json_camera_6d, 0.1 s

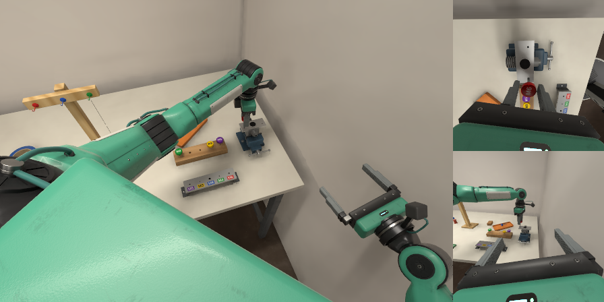R 288 72 579, -37 -65 66, 89 -46 5, 110. L 72 -124 938, 0 59 81, 12 80 -59, 39. Camera 852, 0 -58 -81
{"right": {"position": [0.288, 0.072, 0.579], "rotation": [-0.270, -0.606, -0.748, 0.888, -0.456, 0.050], "gripper": 0.110}, "left": {"position": [0.072, -0.124, 0.938], "rotation": [0.993, -0.099, 0.069, 0.121, 0.800, -0.588], "gripper": 0.039}}

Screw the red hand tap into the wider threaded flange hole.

{"right": {"position": [0.287, 0.072, 0.579], "rotation": [-0.270, -0.605, -0.749, 0.888, -0.457, 0.049], "gripper": 0.110}, "left": {"position": [0.073, -0.124, 0.938], "rotation": [0.844, -0.436, 0.313, 0.537, 0.679, -0.502], "gripper": 0.035}}
